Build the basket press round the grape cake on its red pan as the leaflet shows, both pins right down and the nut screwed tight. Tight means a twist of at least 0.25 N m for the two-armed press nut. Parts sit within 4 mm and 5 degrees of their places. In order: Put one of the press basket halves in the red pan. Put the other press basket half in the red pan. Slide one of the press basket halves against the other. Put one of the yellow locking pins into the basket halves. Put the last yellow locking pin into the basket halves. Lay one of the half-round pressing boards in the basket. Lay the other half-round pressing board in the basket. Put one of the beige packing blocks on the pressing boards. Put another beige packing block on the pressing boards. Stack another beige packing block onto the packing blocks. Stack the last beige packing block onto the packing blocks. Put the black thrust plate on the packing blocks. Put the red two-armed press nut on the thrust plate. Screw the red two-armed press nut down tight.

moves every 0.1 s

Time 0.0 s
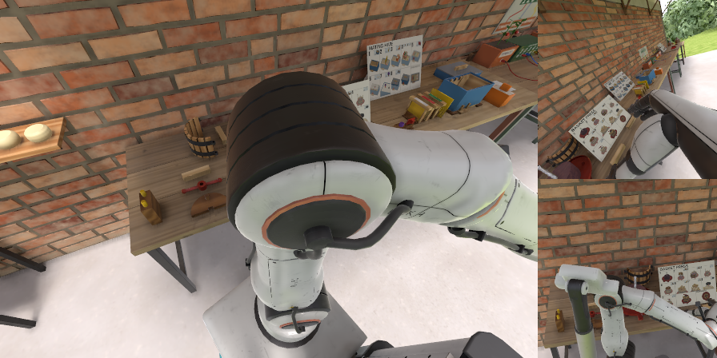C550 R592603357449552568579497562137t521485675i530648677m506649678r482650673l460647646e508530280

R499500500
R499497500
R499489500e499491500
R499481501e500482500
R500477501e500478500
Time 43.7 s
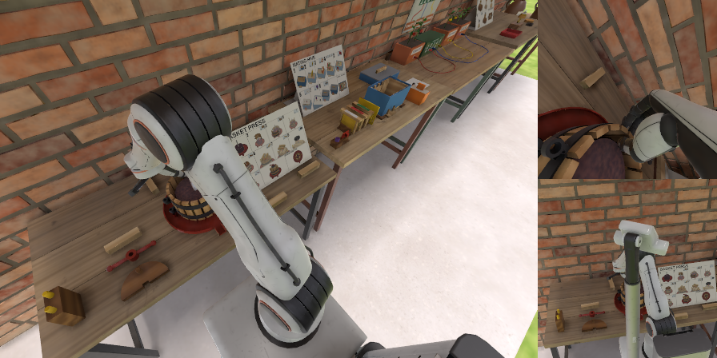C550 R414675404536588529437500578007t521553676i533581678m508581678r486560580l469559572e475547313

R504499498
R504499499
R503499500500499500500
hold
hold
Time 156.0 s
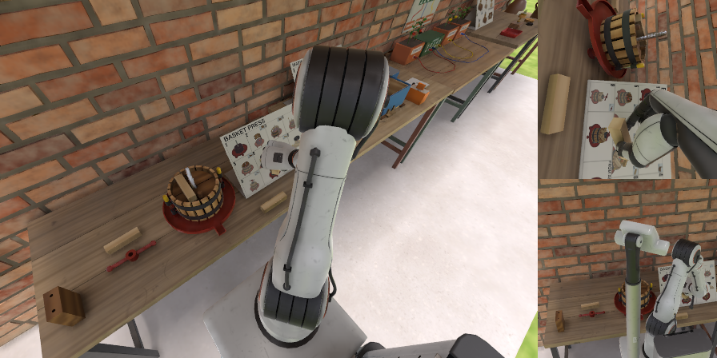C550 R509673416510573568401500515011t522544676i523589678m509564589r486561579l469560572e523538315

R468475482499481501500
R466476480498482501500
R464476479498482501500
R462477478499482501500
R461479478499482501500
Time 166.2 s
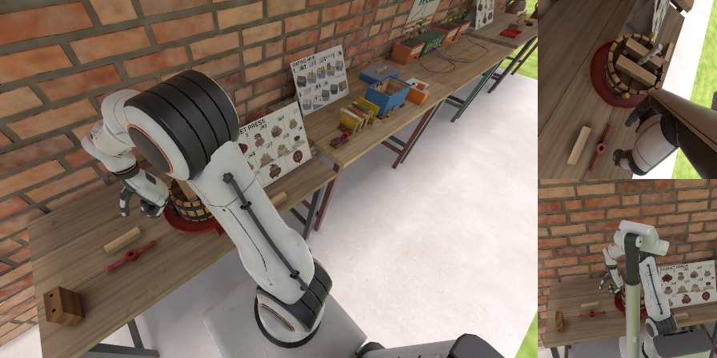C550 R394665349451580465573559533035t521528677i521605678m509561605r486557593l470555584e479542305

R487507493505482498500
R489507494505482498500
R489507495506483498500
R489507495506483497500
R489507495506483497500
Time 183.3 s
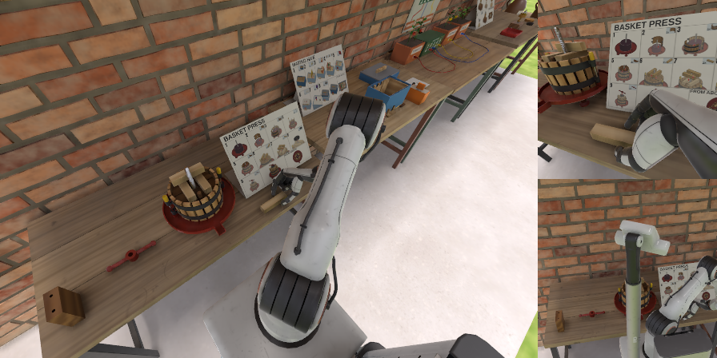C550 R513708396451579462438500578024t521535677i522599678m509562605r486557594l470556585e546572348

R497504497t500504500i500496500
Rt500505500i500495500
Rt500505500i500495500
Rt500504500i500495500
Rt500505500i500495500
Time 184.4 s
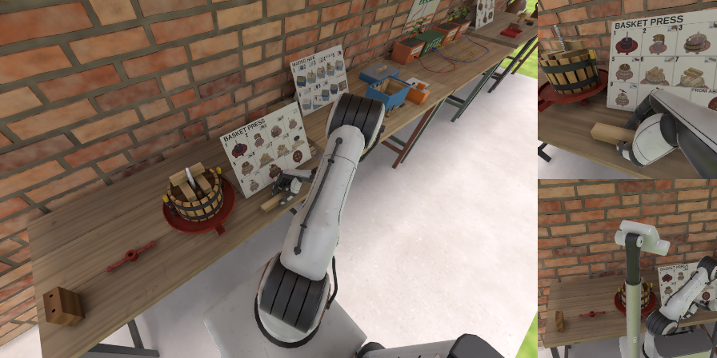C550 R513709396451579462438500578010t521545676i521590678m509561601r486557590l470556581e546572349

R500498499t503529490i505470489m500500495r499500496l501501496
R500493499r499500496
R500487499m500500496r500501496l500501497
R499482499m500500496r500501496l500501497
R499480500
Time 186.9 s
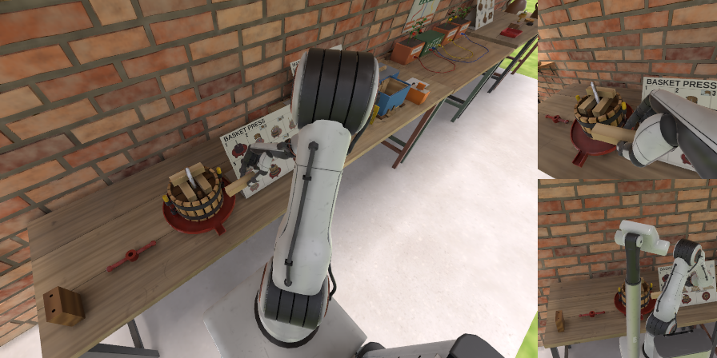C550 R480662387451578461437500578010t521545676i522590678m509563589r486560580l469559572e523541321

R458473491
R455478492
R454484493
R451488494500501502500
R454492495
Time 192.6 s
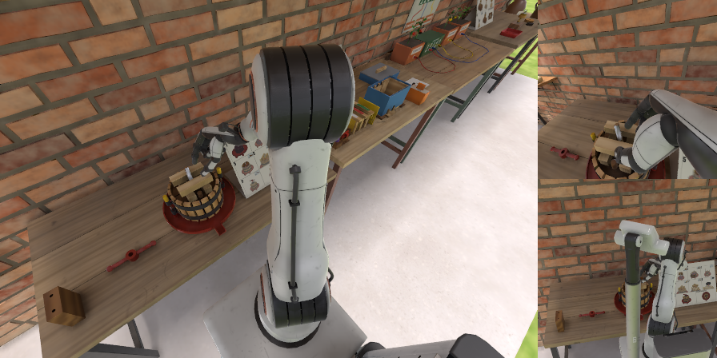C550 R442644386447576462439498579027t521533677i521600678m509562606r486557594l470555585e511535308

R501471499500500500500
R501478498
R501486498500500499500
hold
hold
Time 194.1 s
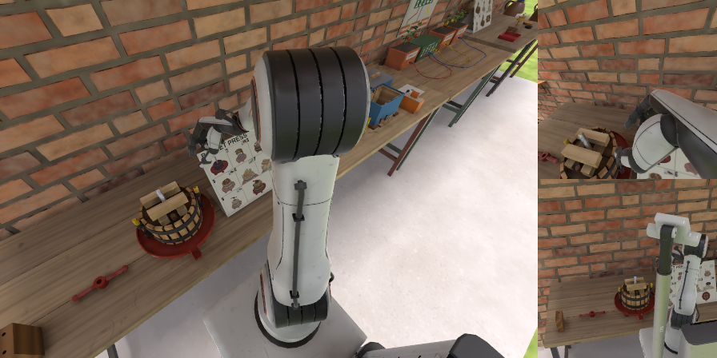C550 R442635386448577462440498580027t521533677i522600678m509562606r486557594l470555585e510533298

B514448500
B512455500
B509468499
B505481499
hold
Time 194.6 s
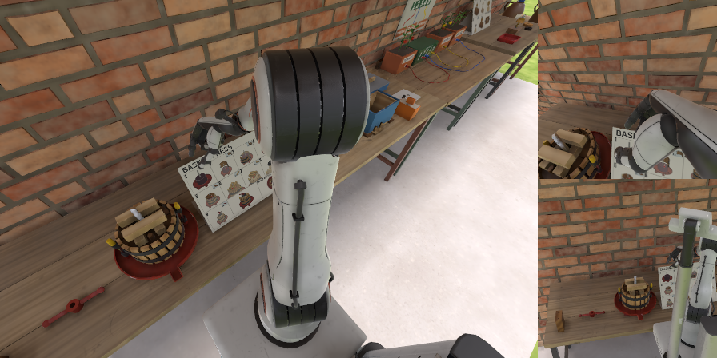C550 R442636386448577462439499579027t521533677i522600678m509562606r486557594l470555585e511533300

hold
hold
hold
hold
hold
hold
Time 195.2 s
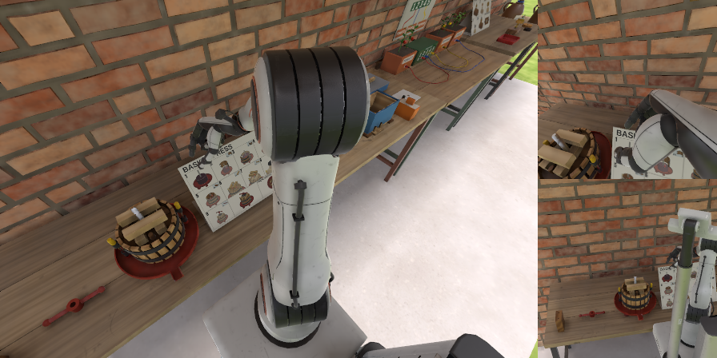C550 R442635386448577462439498580027t521533677i522600678m509562606r486557594l470555585e512533301

R499499508499501498500t500497500i499503500
R498499519498501496500t500492500i499509500
R498500532497501492500t501492500i500509500
R498502542496503489500
R497505549496504487500
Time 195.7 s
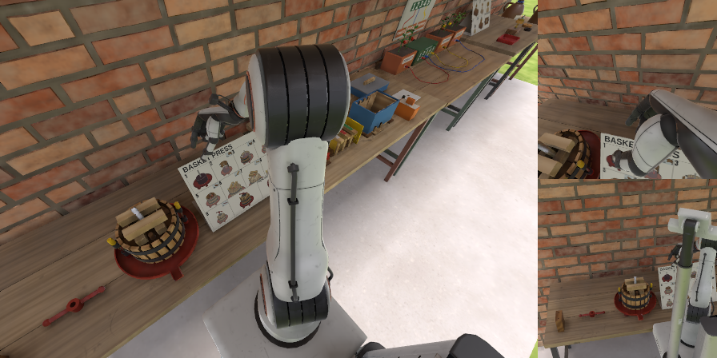C550 R442636396454579460441507580039t521525677i521608678m509562606r486557594l470555585e509536311

R497508552497504485500t500499500
R498512552499505483500
R499516550500505482500
R500521545502505482500
R501526541505504482500
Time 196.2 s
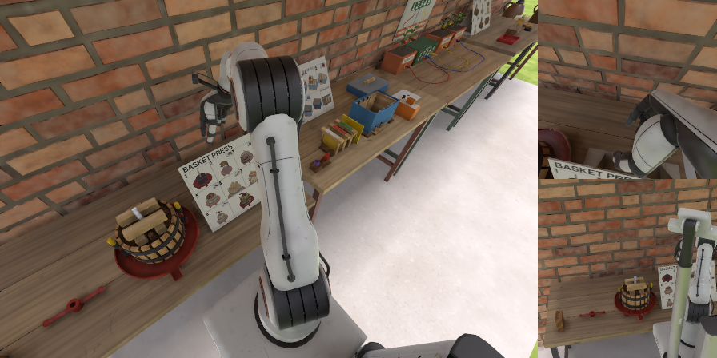C550 R442645426479588457455530584040t522524677i522609678m509562606r486557594l470555585e501548332

R502528537507503482500
R503529534508503482500
R503530533509503482500
R503530533510503483500
R503530533511502484500
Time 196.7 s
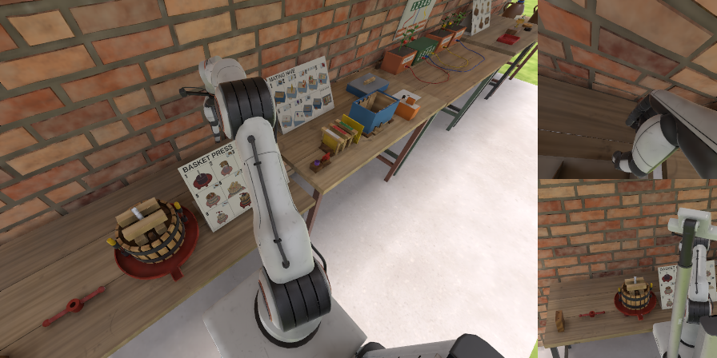C550 R445662446507595469471532590040t522524677i522609678m509562606r486557594l470555585e491563344

R503530532512502484500
R503531532513502484500
R503531533514502485500
R504532534514502486500
R505533533515501487500
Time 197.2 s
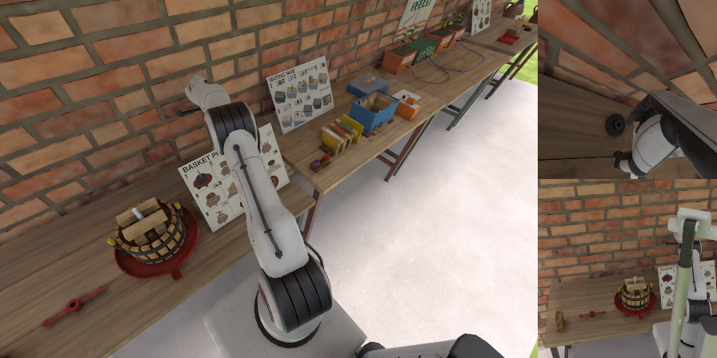C550 R448679466532594487483519597040t522524677i522609678m509562606r486557594l470555585e481582353

R505531531515501489500
R504527526514501491500
R504520520512500493500
R503513513508500495500
R502505506
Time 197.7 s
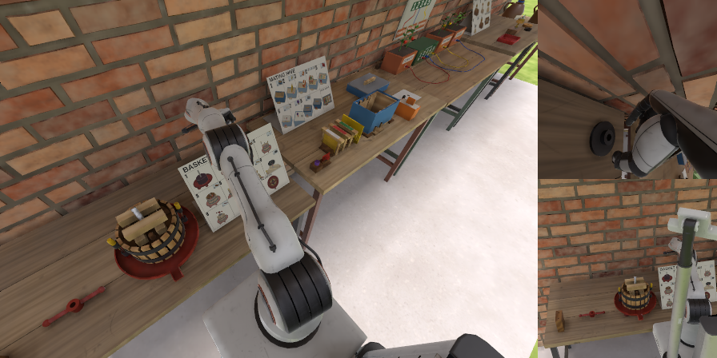C550 R451692480545589505487501599040t522524677i522609678m509562606r486557594l470555585e476599357

R501502501502499499500
hold
R500499498
hold
hold
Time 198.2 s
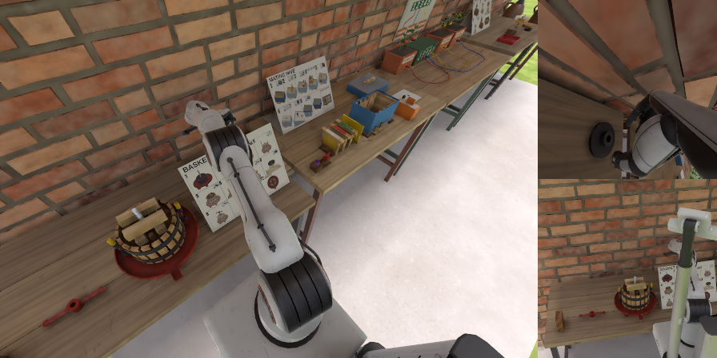C550 R451692480546589507486500599040t522524677i522609678m509562606r486557594l470555585e476599357

hold
R502507500
R504515500t500503500i500497500
R506521499t500505500i500495500m500500499l500500499
R505519499t500503500i500497500l500501500
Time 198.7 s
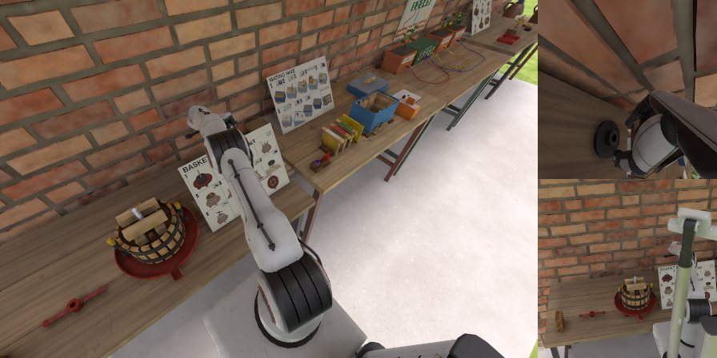C550 R453699481546589506486500599036t522527677i522606678m509562606r486557594l470555584e476602358

R504517499t500503500i500497500l501500500
R504515500t500510499i500490499m500500497r500500497l500500498
R503512500t500505500i500494500m500500501r500500501l500500501
R503511499t500504500i500495500r500500501l500500501
R502506500t500502500i500496500
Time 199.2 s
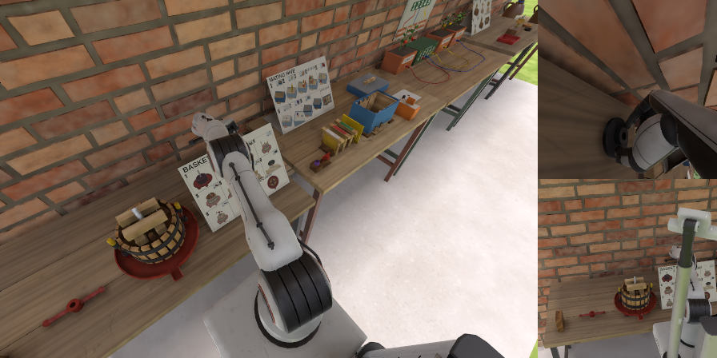C550 R454707481546589506486500599026t522534676i522599678m509561605r486557594l470556585e476607359

Rt500503500i500495500
R500499499t500503500i500495500
Rt500503500i500495500
Rt500503500i500499499
Rt500504500
hold
Rt500504499i500493499m500500499r500500499l500500499
Rt501515496i502482496m500500496r500500496l501501497
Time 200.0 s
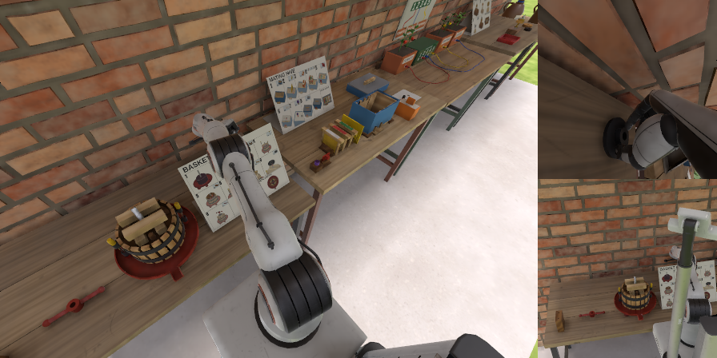C550 R454707481546589507486500599018t522539677i522595678m509562606r486557594l470555585e476608359

Rt502525492i504472491m500499495l501501496
Rt502527491i504471490m500500495r500500496l501501496
R500497498t502528491m500500495r500500496l501501496
R500492499m500500495r500500496
R500486499i505472491m500500496r500501496l500501497
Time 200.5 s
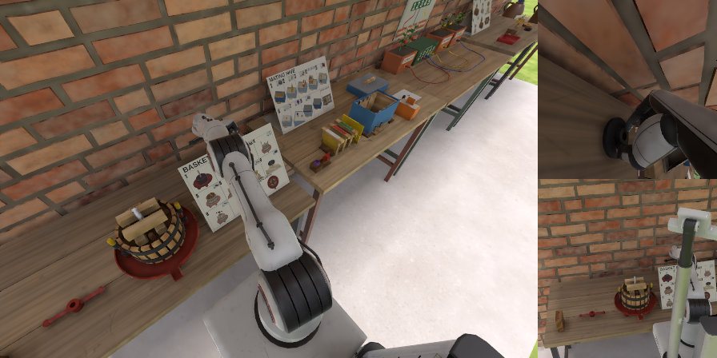C550 R454707480546589506486500599016t522540676i521593677m509562598r486557587l470557579e476607358

R500479500m500500496r500501496l500501497
R500476499m500500496r500501496l500501497
R500478499m500500496r500501496l500501497
R500483499m500500496r500501496l500501497
hold
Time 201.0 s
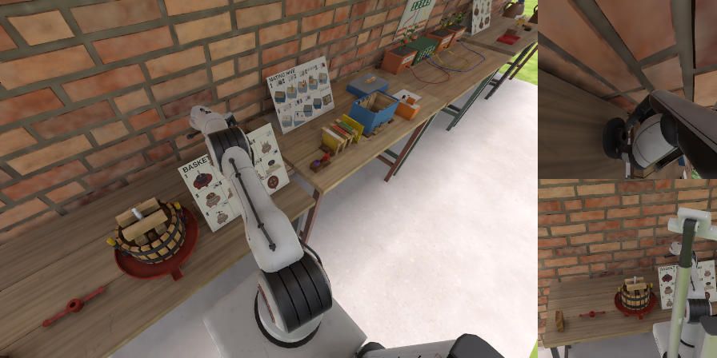C550 R454698481546589507486500599016t522540676i522592678m510562592r486559582l469559574e477600357

R501496499m500502498r499502498l500501498
hold
hold
hold
hold
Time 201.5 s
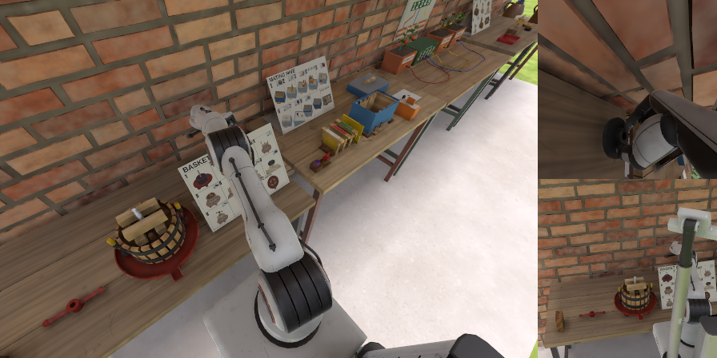C550 R454697481546589507486500599017t522540676i522592678m510564590r486560580l469560572e477600357

R500496498
hold
hold
hold
R496491494
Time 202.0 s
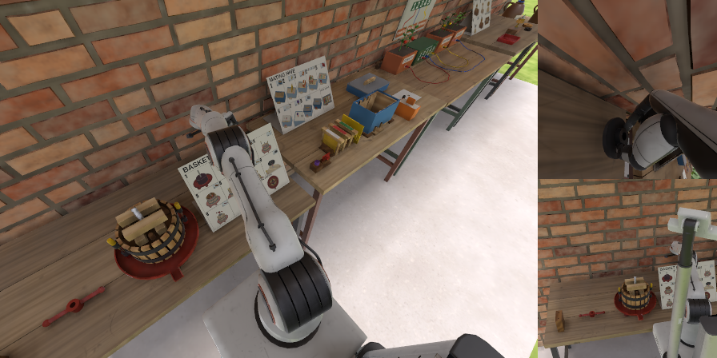C550 R454697481546589507486500599017t522540676i522592678m510564590r486560580l469560572e477600357

R491483487500499500500
R485474480500498500500
R482469473499497500500
R480465468498496500500
R480463464498495500500
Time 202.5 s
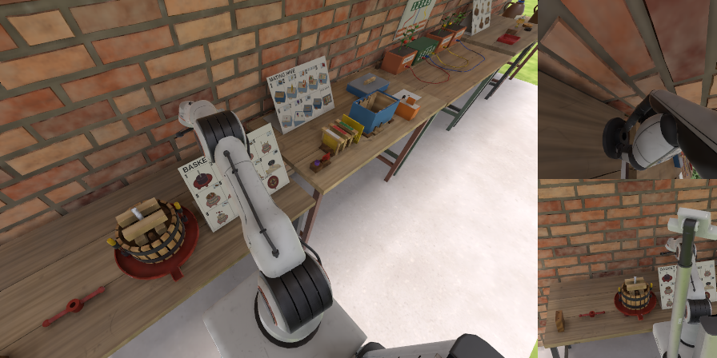C550 R446685469545589509481500598017t522540676i522592678m510564590r486560580l469560572e475582350

R480463462499495499500
R481463460499495499500
R481464459498495500500
R482465459498495500500
R482466459499495500500
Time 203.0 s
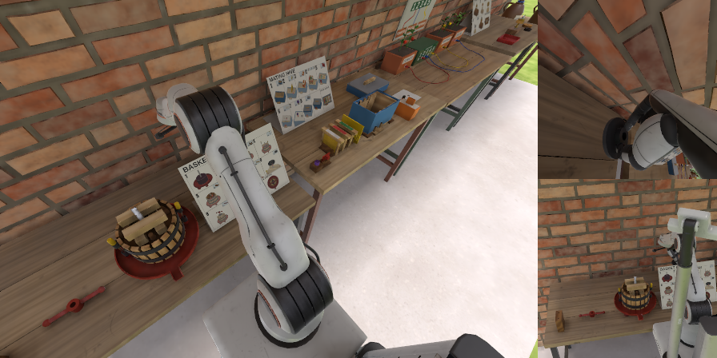C550 R436666449544589513471500596017t522540676i522592678m510564590r486560580l469560572e476561334

R482466457499494500500
R483466456499494499500
R483467456499494499500
R483468457499494500500
R483469456499494500500
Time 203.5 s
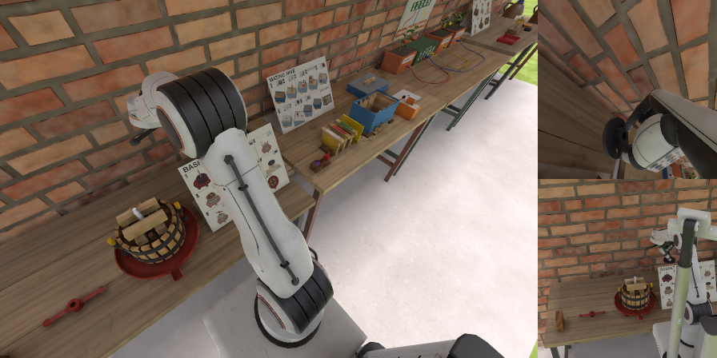C550 R426649426542588520459499591017t522540676i522592678m510564590r486560580l469560572e481546317

R484471455500493500500t503528491m500500499r500501499
R484472454500493500500
R484474453499493500500
R483477452499493500500
R484483449499492500500
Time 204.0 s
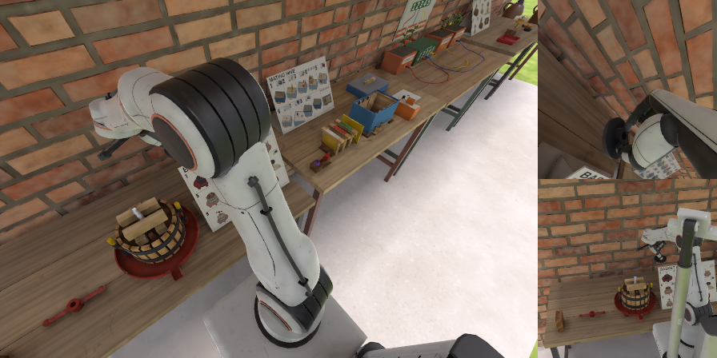C550 R417636402539588527447497585017t522540676i522592678m510564589r486561579l469560572e489537300

R485487448499492500500
R485492447499492500500
R484495448498492500500
R484497447498491500500
R485498447498491500500
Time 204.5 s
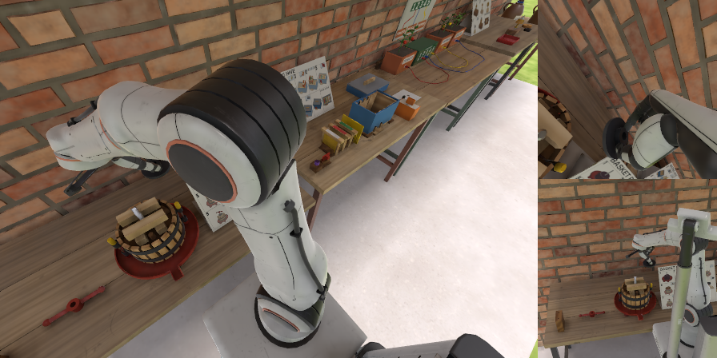C550 R408632374533588534434497575017t522540676i522592678m510564589r486561579l469560572e497532289

R485499447498491499500
R484501448498491499500
R486501452499492500500
R488502458498493500500
R492501469498494500500
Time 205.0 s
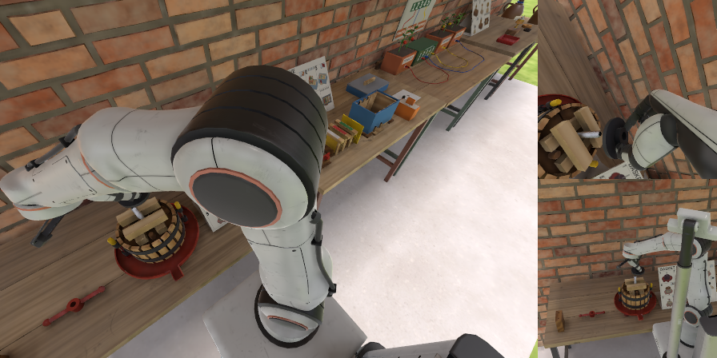C550 R400633348528588538423497563017t522540676i522592678m510564589r486561579l469560572e501531284

R495501481498496500500
R498500491
hold
hold
hold
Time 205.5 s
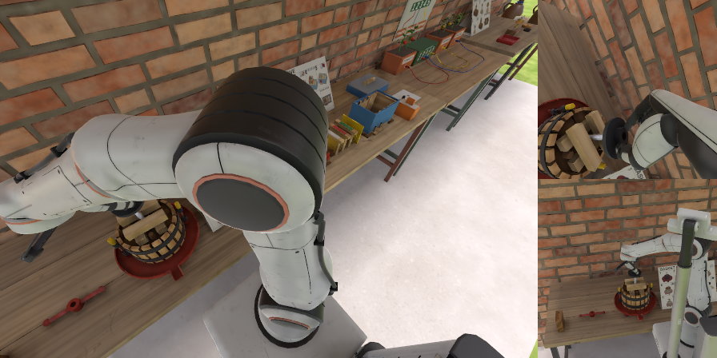C550 R398634343527588538420498561017t522540676i522592678m510564589r486561579l469560572e501531283

hold
hold
hold
R502498501
hold
hold
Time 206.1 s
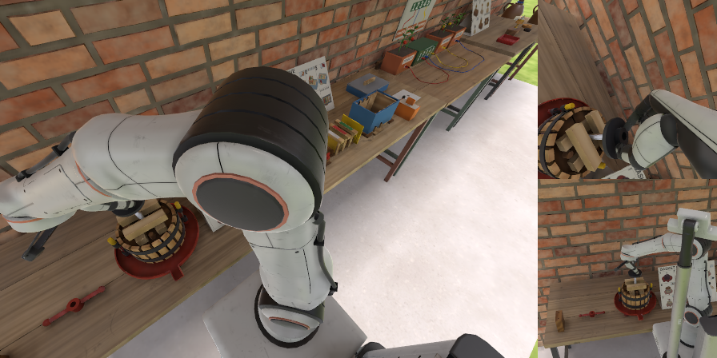C550 R398635343527588538421499561017t522540676i522592678m510564589r486561579l469560572e501531283

hold
R502501501
R503506502
R503507502
R503505501
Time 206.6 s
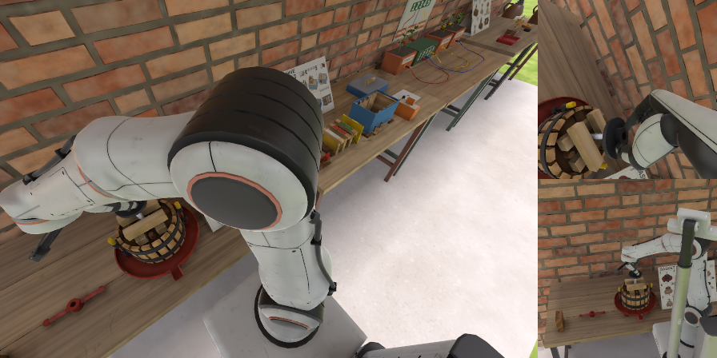C550 R398638344527588538420499561017t522540676i522592678m510564589r486561579l469560572e500531284

R503502500
hold
hold
hold
R501499500
R501501500500499500500
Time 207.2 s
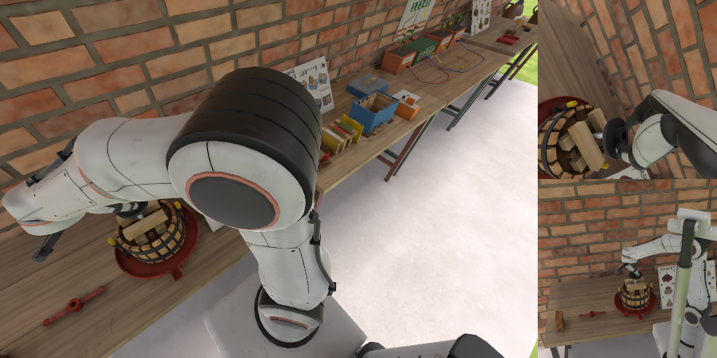C550 R399639344527588538420499561017t522540676i522592678m510564589r486561579l469560572e500531284

R501503501
R500503501t504528491i503473491
R501503500
R501503500
R502502500
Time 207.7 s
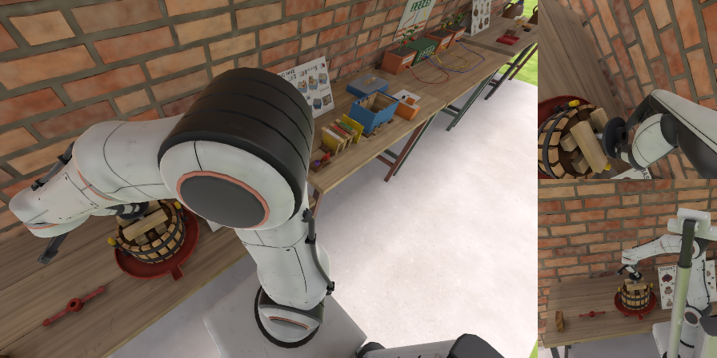C550 R398641345527588538420499560017t524540676i521592677m510564589r486561579l469560572e498532284

hold
hold
hold
R501504499t500528491
R501511499
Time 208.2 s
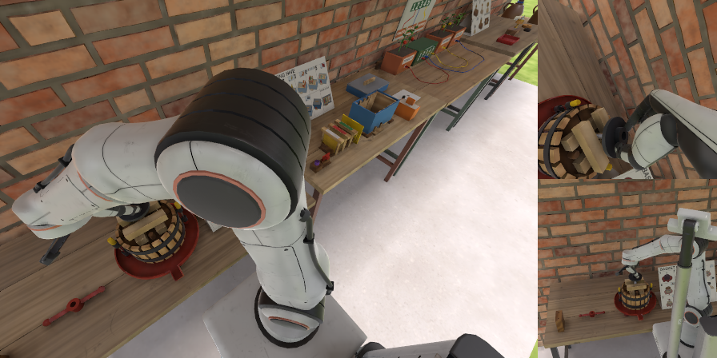C550 R398644344527588538420499560016t524540676i521592677m510564589r486561579l469560572e498532284

R501515500
R501514500501500500500
R502512500
R502509500
R502507500
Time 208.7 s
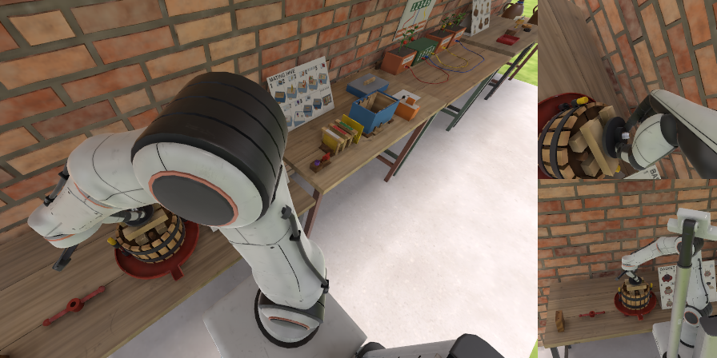C550 R398651345527588539420498560016t524541676i521592677m510564589r486561579l469560572e493533285

R502506500
hold
hold
R502499500
Rt500527491i505472491
R502500500t500521494i504479494
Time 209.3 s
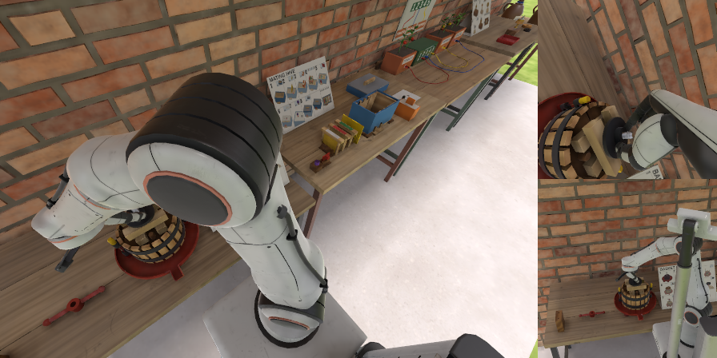C550 R398653345527588539420499560016t523541676i521593678m510564589r486561579l469560572e492533285

Rt500507498i501493498
Rt500499500i499500500
Rt500498500i499501500
Rt500498500i500501500
Rt500498500i500502500
Rt500495500i500505500m500499503r500499502l500499502
Rt499494501i500505500m500499508l501496504
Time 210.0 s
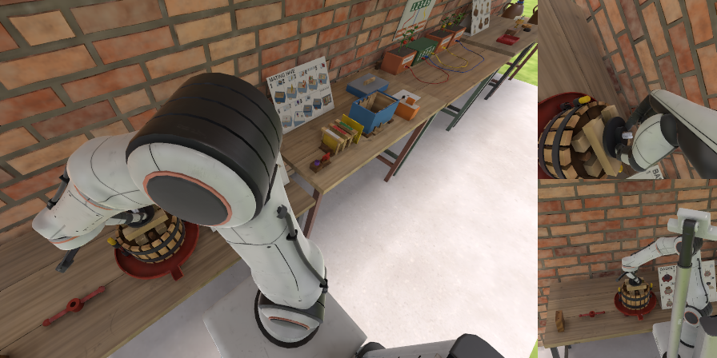C550 R399653345527588539420498560021t523538676i521596678m510564589r486561579l469560572e492533285

Rm499497510r500497509l502495506
Rt499496501m499498510r500498506l501498505
R501498500t499496500i500502500m500500504l501499504
R501493499t499496500m500500503r500498505l500500503
R500486498t500498500m500500503
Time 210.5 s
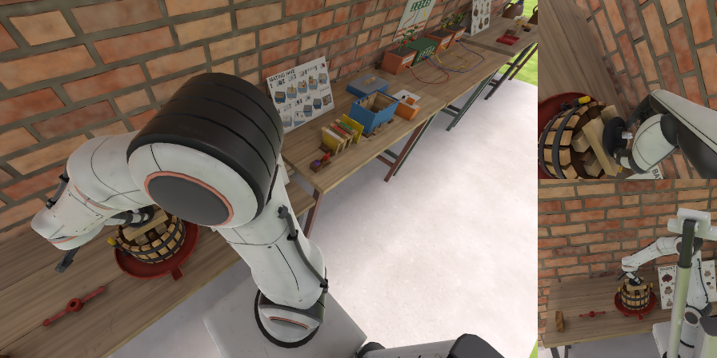C550 R399652344527588539420498560031t521530677i521602678m509561600r486557588l470555580e493533285

R499479497t500501500m500500503l501500502
R499477497m500501503r500500503l501500503
R499480498r500501502
R499486498m500501502r500501502l500500502
R501493499l500500502
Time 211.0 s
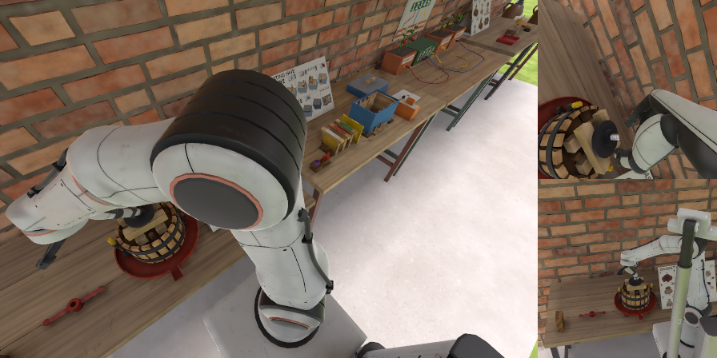C550 R397642343527588539420498560030t521531677i521603678m509561604r486557593l470555583e497532284

hold
R501499501
hold
hold
hold
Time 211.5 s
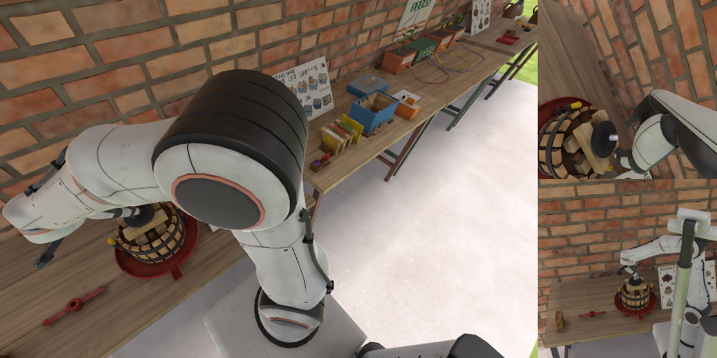C550 R397642343527588539420498560030t521531677i521603678m509562605r486557594l470555585e497532284

R495502495500500499500t500494500i500505500
R487505488501499498500t500493500i500506500
R479511480503498497500
R473515473504497496500
R470520469504496496500
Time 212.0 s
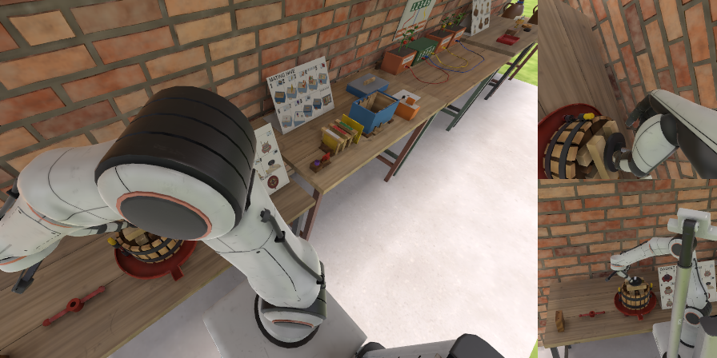C550 R389646335530585543419500558040t521524677i521609678m509562605r486557594l470555585e487535283

R468523468505495496500
R469526468505495496500
R469529468504496497500
R470530468503496498500
R471531468503495498500
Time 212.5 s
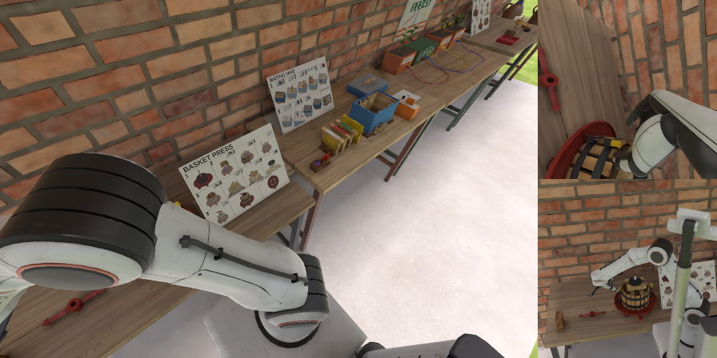C550 R370662316533578553414502551040t521524677i521609678m509562605r486557594l470555585e465546277

R472531469503495499500
R472532469503495500500
R473531470502495500500
R474532469502495500500
R474532469502495500500
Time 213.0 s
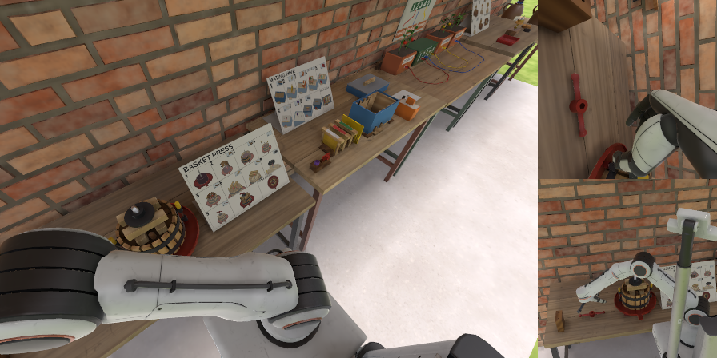C550 R354680299531574560410502544040t521524677i521609678m509562605r486557594l470555585e448563267

R474531470502495501500
R477528473501495501500
R482524477501496501500
R486518483501496502500
R491511489
